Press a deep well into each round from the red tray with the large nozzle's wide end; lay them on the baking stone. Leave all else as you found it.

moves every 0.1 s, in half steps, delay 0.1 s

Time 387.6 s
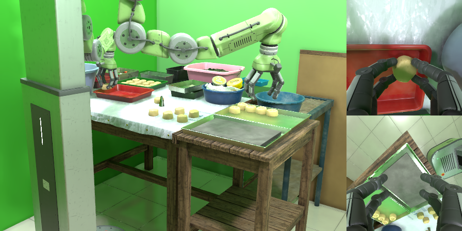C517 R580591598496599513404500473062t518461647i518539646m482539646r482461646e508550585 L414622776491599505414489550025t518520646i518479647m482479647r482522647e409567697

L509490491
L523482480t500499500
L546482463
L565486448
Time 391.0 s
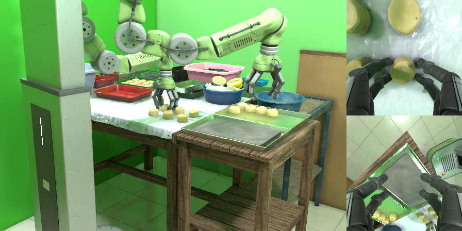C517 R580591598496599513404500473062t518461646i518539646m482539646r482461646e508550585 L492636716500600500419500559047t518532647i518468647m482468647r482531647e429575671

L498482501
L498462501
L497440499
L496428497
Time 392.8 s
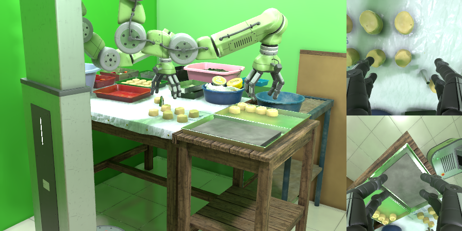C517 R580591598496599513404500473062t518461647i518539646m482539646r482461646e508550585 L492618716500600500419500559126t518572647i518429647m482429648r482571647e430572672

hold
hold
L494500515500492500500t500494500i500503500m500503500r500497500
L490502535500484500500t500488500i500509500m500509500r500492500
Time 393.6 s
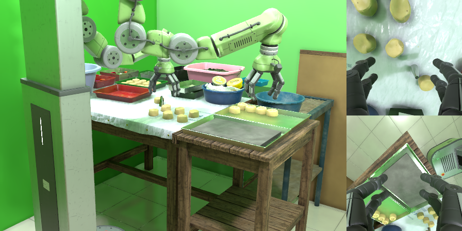C517 R580591598496599513404500473062t518461646i518539646m482539646r482461646e508550585 L489620730499600499408500539104t518560647i518439647m482440647r482561647e433569681

L483502564502470499500t500496500i500511500m500511500r500489500
L488502541502480499500t500494500i500511500m500511500r500489500
L493500520502490499500t500493500i500511496m500511495r500489497
Lt500492499i500511491m500512490r500489492
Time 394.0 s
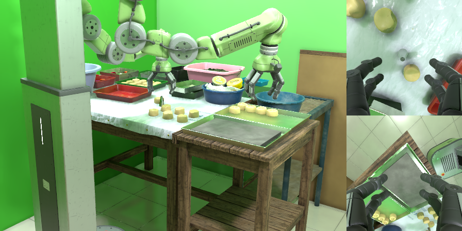C517 R580591598496599513404500473062t518461647i518539646m482539646r482461646e508550584 L487621742500600500402500519085t518553647i518453647m482453647r482548647e434567687

Lt500492499i500512486m500512485r500488486
Lt500491496i500511487m500511488r500489486
Lt500491492i500511492m500511493r500489491
Lt500491489i500505496m500504497r500491496
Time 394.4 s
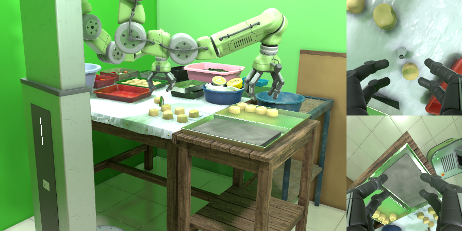C517 R580591598496599513404500473062t518461647i518539646m482539646r482461646e508550584 L486621743500600500402500519055t518541643i518470631m482470631r482531631e434567686

Lt500488487i500503499m500504499r500497499
Lt500490492i500504500m500503500r500497500
Lt500492495
Lt500497501i500501500m500501500r500499500
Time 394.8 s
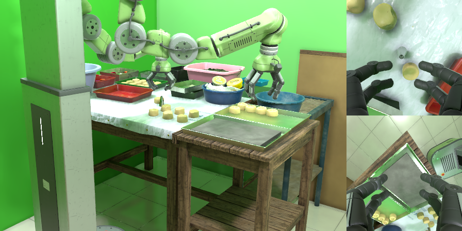C517 R580591598496599513404500473062t518461647i518539646m482539646r482461646e508550585 L486621743500600500402500519037t518528631i518475631m482475630r482526631e434567686

Lt500506504i500501500m500501500r500498500
Lt500495500i500502500m500502500
L501508497t500496498i500501500m500501500
L506520494
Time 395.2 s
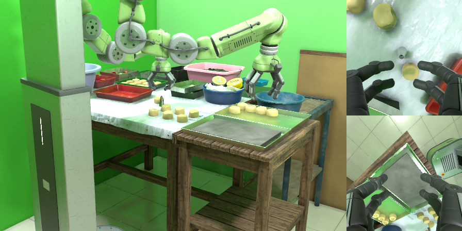C517 R580591598496599513404500473062t518461646i518539646m482539646r482461646e508550585 L487622742500600500402500519033t518525632i518476631m482476630r482524631e434567686

L506528494t500497499i500502500m500502500r500498500
L503530496t500500499i500501500m500501500r500499500
L501532497
L499534498t500501500
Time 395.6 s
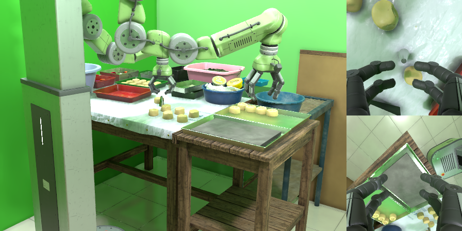C517 R580591598496599513404500473062t518461647i518539646m482539646r482461646e508550585 L488627742500600500402500519030t518524630i518477631m482477630r482523630e434568686

L499528498i500501500m500501500r500499500
L497524499t500499500
L497514499t500499500
L497506499i500501500r500499500
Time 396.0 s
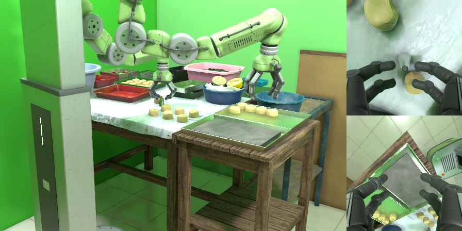C517 R580591598496599513404500473062t518461647i518539646m482539646r482461646e508550585 L488634742500600500402500519030t518524630i518478630m482478630r482522630e434569686

Lt500498500
hold
hold
Lr500501500
L497498499t500499500i500501500m500501500r500499500
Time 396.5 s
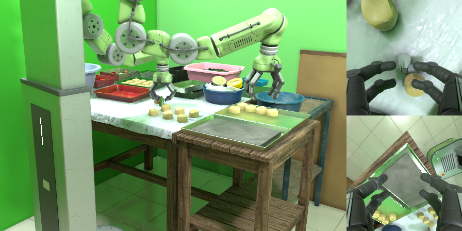C517 R580591598496599513404500473062t518461646i518539646m482539646r482461646e508550585 L488634742500600500402500519027t518522630i518479630m482478630r482522630e434569686

Lt500496500i500505500m500505500r500495500
Lt500495500r500495500
Li500505500m500505500r500495500
Lt500497500i500505500m500505500r500495500
Lt500498500i500505500m500505500r500495500
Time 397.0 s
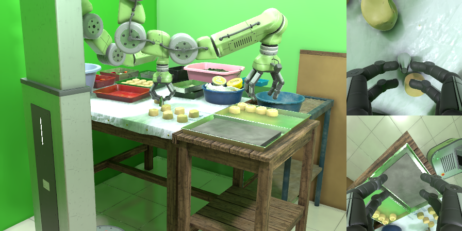C517 R580591598496599513404500473062t518461647i518539646m482539646r482461646e508550585 L488634742500600500402500519016t518517630i518484630m482484630r482516630e434569686

Lt500497500i500505500m500505500r500495500
Lt500499500i500501500m500505500r500495500
Lt500502500i500499500m500505500r500495500
Lm500505500r500495500
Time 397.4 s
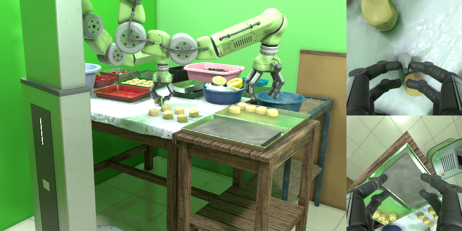C517 R580591598496599513404500473062t518461646i518539646m482539646r482461646e508550585 L488634742500600500402500519014t518516631i518486631m482490630r482510630e434569686

Lm500505500r500495500
Lm500505500r500495500
Lt500496499i500504498m500502498r500498498
Lt500497500i500501500m500501500r500498500
Lt500493500i500505500m500503500
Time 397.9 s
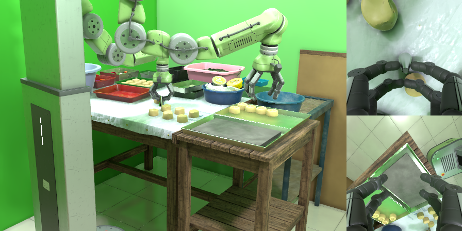C517 R580591598496599513404500473062t518461646i518539646m482539646r482461646e508550585 L488634742500600500402500519014t518516630i518486630m482493630r482506631e434569686

Lt500497499i500503498m500504498r500496498
Lt500495497i500507495m500508495r500492495
Lt500493495i500512492m500511492r500489492
Li500511494m500510494
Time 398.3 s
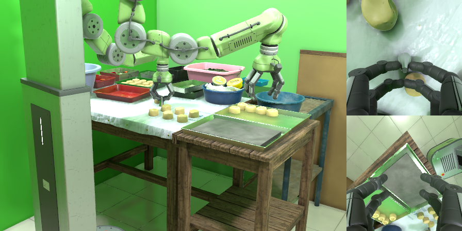C517 R580591598496599513404500473062t518461647i518539646m482539646r482461646e508550585 L488634741500600500402500519012t518514631i518486630m482494630r482506630e434569686

L497490499i500512494m500511494r500489494
L497480499
L498468501
L498460501
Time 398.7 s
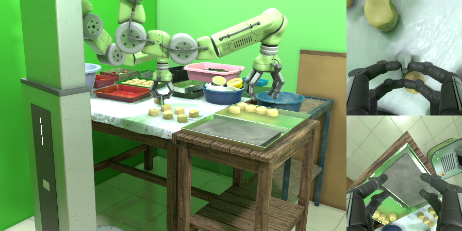C517 R580591598496599513404500473062t518461647i518539646m482539646r482461646e508550585 L488629742500600500402500519012t518514631i518486631m482494631r482506631e434569686

L499462498
L499474498
L497486499
hold
